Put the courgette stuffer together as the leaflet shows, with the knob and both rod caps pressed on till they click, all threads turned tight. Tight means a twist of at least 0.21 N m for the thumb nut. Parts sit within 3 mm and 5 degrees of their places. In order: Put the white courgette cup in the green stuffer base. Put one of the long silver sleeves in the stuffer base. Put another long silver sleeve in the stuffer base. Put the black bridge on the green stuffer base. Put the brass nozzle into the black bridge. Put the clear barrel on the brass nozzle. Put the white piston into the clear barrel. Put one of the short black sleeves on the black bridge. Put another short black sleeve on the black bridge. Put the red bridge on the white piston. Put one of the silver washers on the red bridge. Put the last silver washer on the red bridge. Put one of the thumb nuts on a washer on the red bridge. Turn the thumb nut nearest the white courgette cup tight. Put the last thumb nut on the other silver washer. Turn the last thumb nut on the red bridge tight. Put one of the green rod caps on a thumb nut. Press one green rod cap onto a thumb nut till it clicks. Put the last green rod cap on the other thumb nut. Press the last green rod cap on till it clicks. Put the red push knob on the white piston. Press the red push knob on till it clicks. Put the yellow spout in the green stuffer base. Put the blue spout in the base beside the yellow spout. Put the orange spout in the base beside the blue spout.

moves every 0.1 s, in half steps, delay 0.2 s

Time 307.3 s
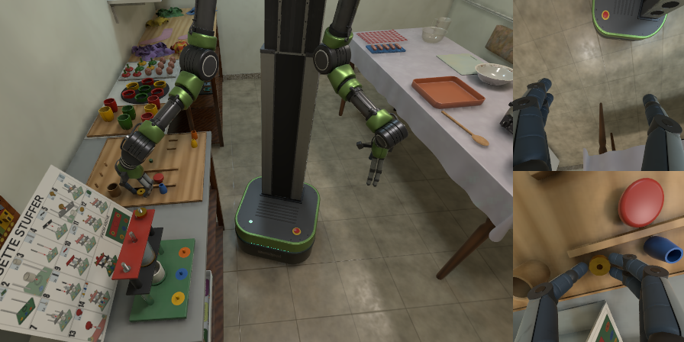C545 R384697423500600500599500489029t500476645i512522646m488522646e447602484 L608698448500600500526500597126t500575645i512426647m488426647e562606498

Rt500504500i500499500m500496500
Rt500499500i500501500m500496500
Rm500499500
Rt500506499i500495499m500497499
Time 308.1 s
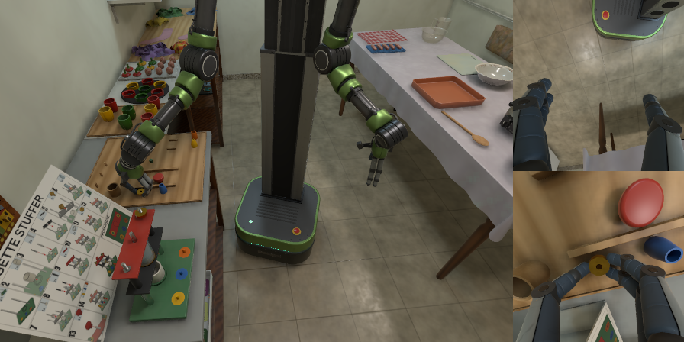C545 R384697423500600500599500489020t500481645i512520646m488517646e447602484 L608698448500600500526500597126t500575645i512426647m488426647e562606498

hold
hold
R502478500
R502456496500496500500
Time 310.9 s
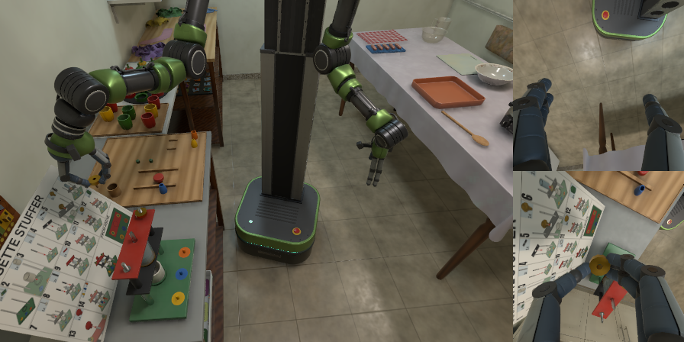C545 R391628373500600501583499555019t500482645i512519646m488516646e442589459 L608698448500600500526500597126t500575645i512426647m488426647e562606498

B519519500
B528528500
B534535501
B539541501
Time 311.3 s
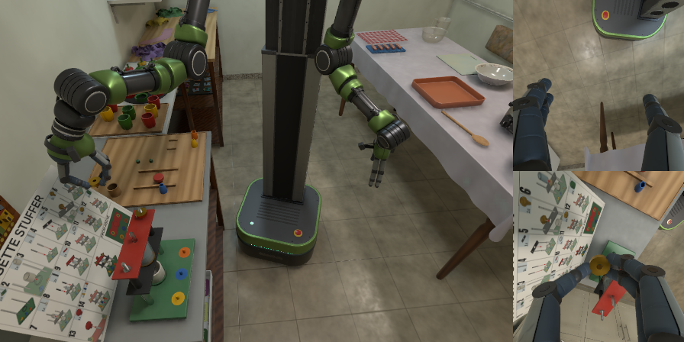C545 R394628368500600500583499555019t500482645i512519646m488516646e447589450 L611697443500600499526501597126t500575645i512426647m488426647e568606489

B543544501
B543543501
B540541501
B536536500
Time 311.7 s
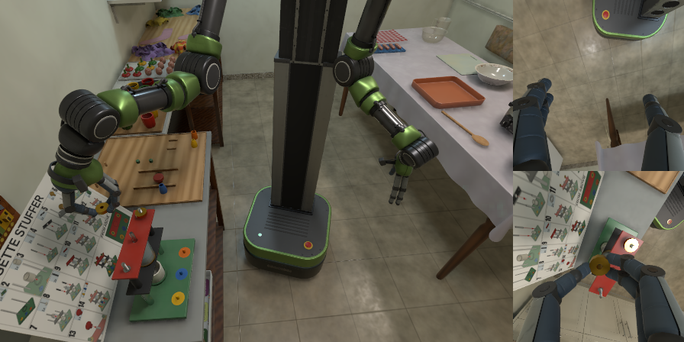C545 R407628346500600501583499555019t500482645i512519646m488516646e457589433 L623698423500600500526500597126t500575645i512426647m488426647e577606473

R497498510500500500500 B530530500
R497498508 B522522500
B512513500
hold
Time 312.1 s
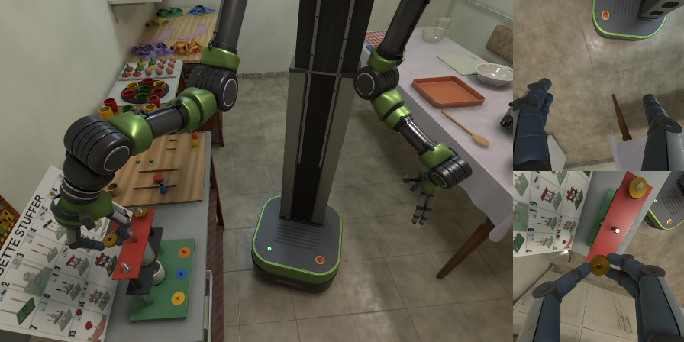C545 R419628326500600501583500556019t500482645i512519646m488516646e469589413 L635698403500600500526500597126t500575645i512426647m488426647e589606454

hold
hold
hold
R502500494
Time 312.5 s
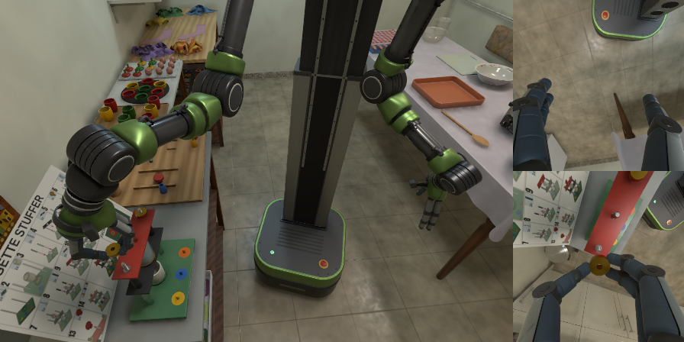C545 R421628323500600502583499556019t500482645i512519646m488516646e471589410 L637698400500600500526500597126t500575645i512426647m488426647e591606450

hold
hold
hold
hold
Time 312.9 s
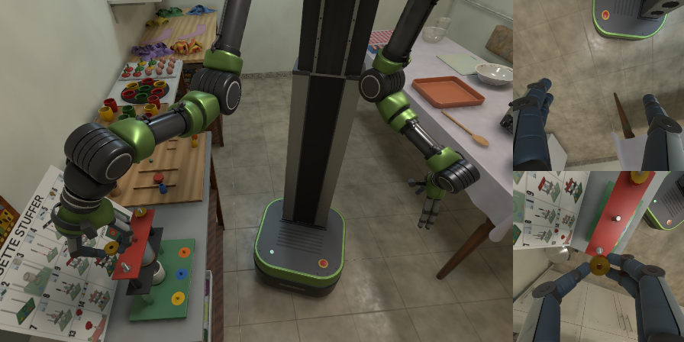C545 R420628323500600502583499556019t500482645i512519646m488516646e471589409 L637698400500600500526500597126t500575645i512426647m488426647e591606450

hold
hold
hold
hold
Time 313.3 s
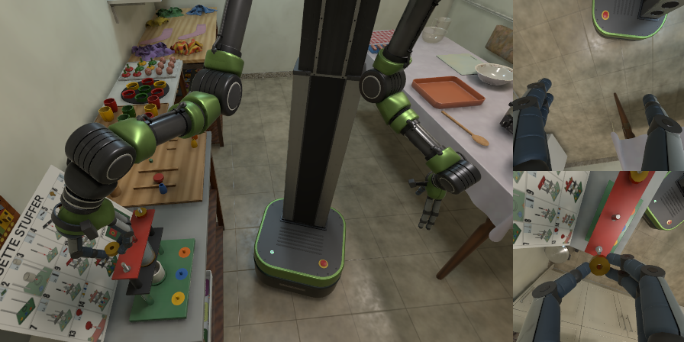C545 R420628324500600501583499556019t500482645i512519646m488516646e471589409 L637697400500600500526500597126t500575645i512426647m488426647e591606450

R504508496
R504520496
R504526496
R502528500
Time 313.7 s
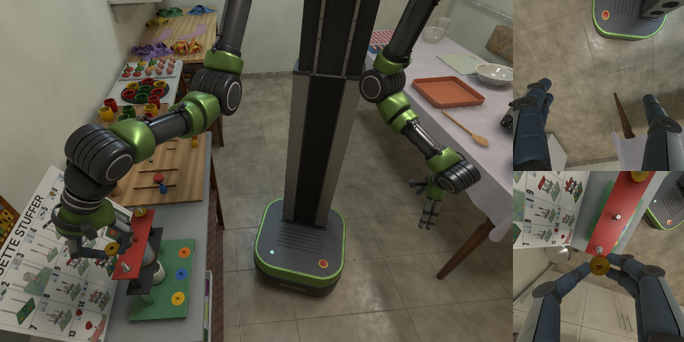C545 R420629323500600502583499556019t500482645i512519646m488516646e471589409 L637698400500600500526500597126t500575645i512426647m488426647e591606450

R502520500
hold
hold
hold
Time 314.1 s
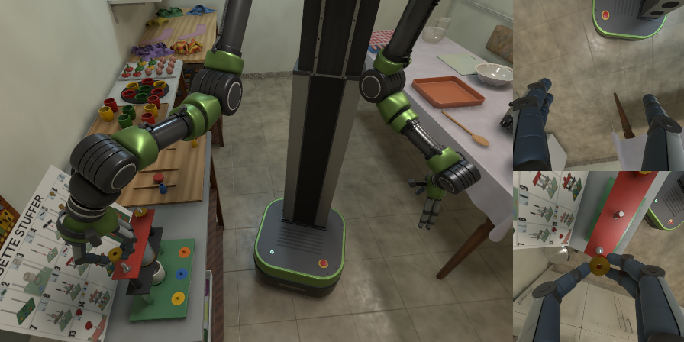C545 R421633323500600502583499556019t500482645i512519646m488516646e471589409 L637698400500600500526500597126t500575645i512426647m488426647e591606450

hold
R500512502
R500526502498500498500
R500534504
R500530504
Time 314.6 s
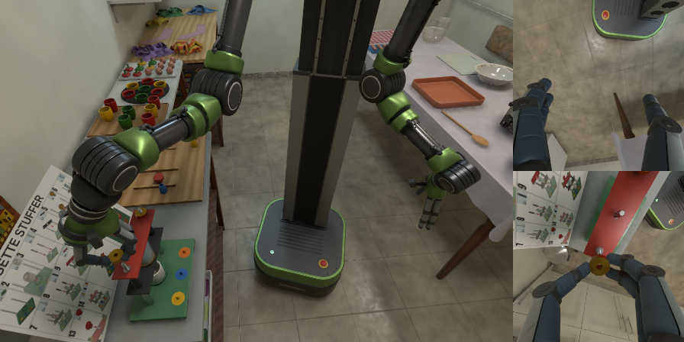C545 R421634322500600501583499556019t500482645i512519646m488516646e471589409 L637698400500600500526500597126t500575645i512426647m488426647e591606450

R500526504
R500520502
hold
R502506502
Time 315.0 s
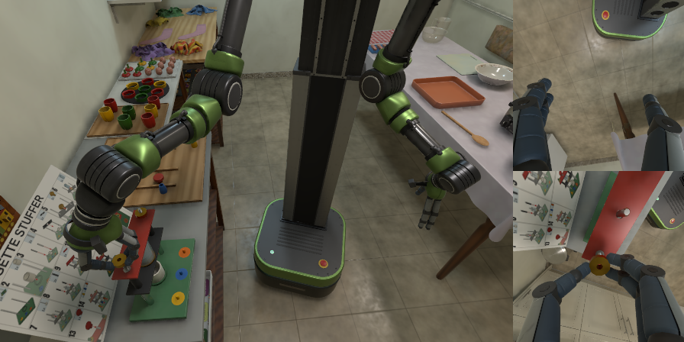C545 R421639322501600501583499556019t500482645i512519646m488516646e471590410 L637698400500600500526500597126t500575645i512426647m488426647e591606450

hold
hold
hold
hold
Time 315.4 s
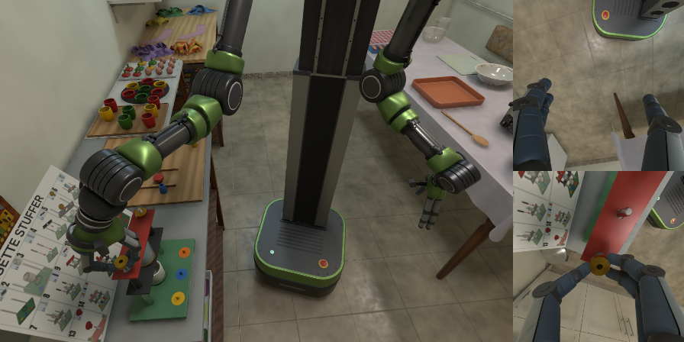C545 R421641322501600501583499556019t500482645i512519646m488516646e471590410 L637698400500600500526500597126t500575645i512426647m488426647e591606450

R500508502
R500518502
R500524502
R500522502
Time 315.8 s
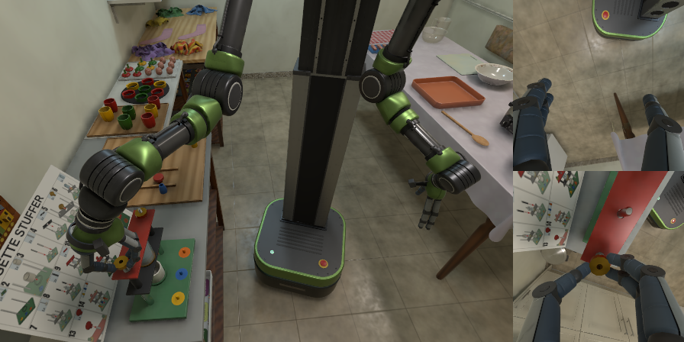C545 R421642322501600501583499556019t500482645i512519646m488516646e471590410 L637698400500600500526500597126t500575645i512426647m488426647e591606450

R500516502
hold
hold
hold
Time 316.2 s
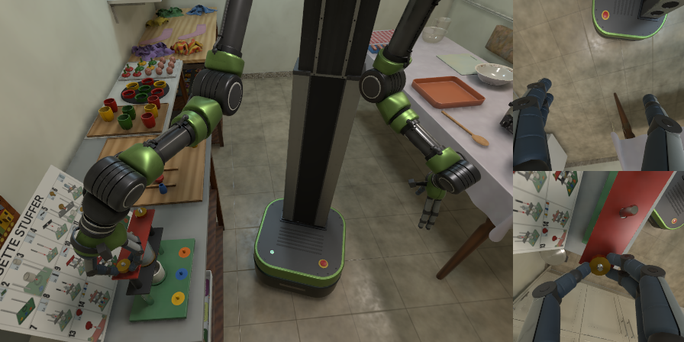C545 R421645322501600501583499556019t500482644i512520646m488516646e471590410 L637698400500600500526500597126t500575645i512426647m488426647e591606450

R498500504503548492500t500511496i500487496m500490497
R495498508505596484500t500509497i500489497m500492497
R495496508503634478500t500508498i500490497m500493498
R495496510502648476500t500507498i500492497m500494498
